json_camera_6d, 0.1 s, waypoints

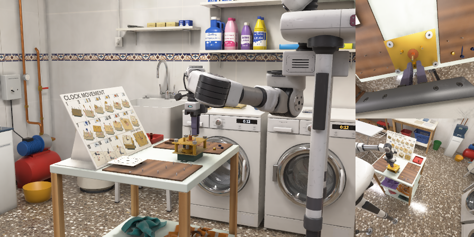R 69 52 1581, 0 99 15, 40 -14 90, 11. Base. Camera 403, 0 -99 -16
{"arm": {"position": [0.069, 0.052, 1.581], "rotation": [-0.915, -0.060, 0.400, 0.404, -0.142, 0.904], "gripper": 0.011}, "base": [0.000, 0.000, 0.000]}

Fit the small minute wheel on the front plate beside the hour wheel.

{"arm": {"position": [0.069, 0.056, 1.582], "rotation": [-0.911, -0.052, 0.409, 0.413, -0.145, 0.899], "gripper": 0.000}, "base": [0.000, 0.000, 0.000]}
